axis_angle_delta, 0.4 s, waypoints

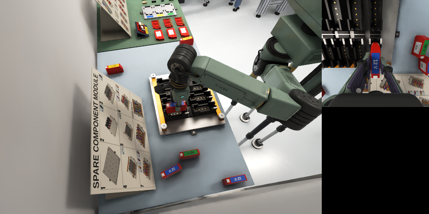R 686 115 987, 0 1 -100, 1 100 1, 21. Base. Camera 805 451 1596, -8 -48 -87, -98 19 -2

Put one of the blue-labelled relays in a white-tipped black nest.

position: 0.1 0.0 -0.5; rotation: -0.74 -0.10 0.67 0.7; gripper: 1.3
base: 0.0 0.0 0.0
